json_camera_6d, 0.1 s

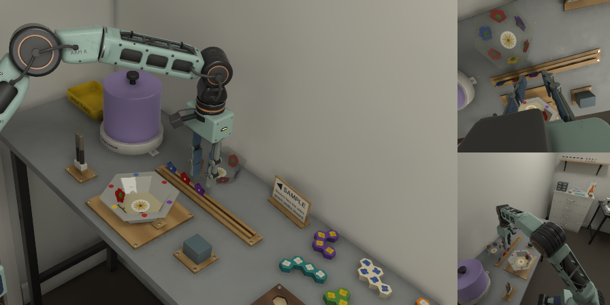R -60 48 1371, -11 80 59, 69 49 -53, 40. Base. Camera 1724, 11 -80 -59
{"arm": {"position": [-0.060, 0.048, 1.371], "rotation": [0.715, -0.352, 0.604, 0.690, 0.490, -0.533], "gripper": 0.040}, "base": [0.000, 0.000, 0.000]}

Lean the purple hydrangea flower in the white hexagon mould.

{"arm": {"position": [-0.061, 0.061, 1.383], "rotation": [0.715, -0.352, 0.604, 0.690, 0.489, -0.533], "gripper": 0.040}, "base": [0.000, 0.000, 0.000]}
